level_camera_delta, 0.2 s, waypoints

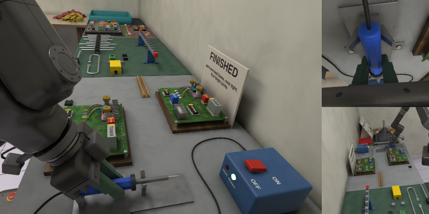R -61 321 252, 54 83 13, -22 -1 98, 20. Base. Camera 361, 3 51 86, 100 -7 0

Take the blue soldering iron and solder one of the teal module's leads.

R500500500500500500480 B500500500
